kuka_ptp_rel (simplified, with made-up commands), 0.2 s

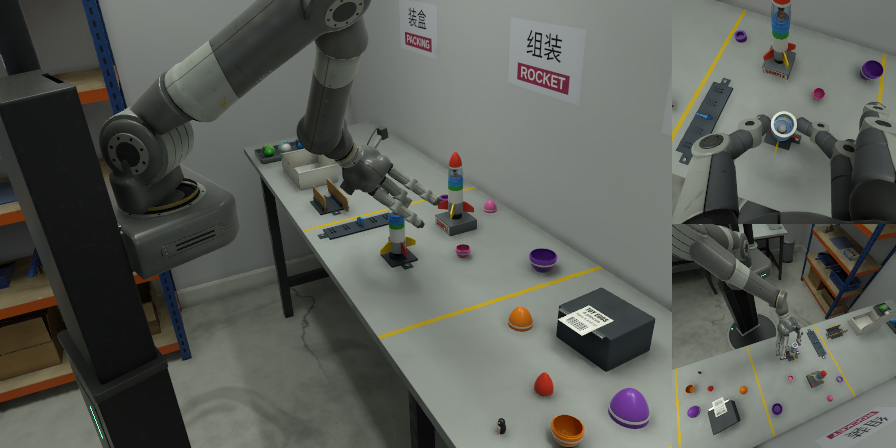R joints 52 53 55 137 53 -54 40, 586 -10 163, 63 -5 -78, -4 -100 3, 32, tips 0 -30 176, 30 109 170, 0 25 178, -30 101 173. Torso joints 870. Camera -237 -929 742, 51 73 -46, 78 -61 -10

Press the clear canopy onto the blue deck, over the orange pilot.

PTP_REL {A1 -0.81, A2 2.21, A3 -1.37, A4 -0.49, A5 -1.61, A6 -1.56, A7 1.13}
GRIP(16.9)
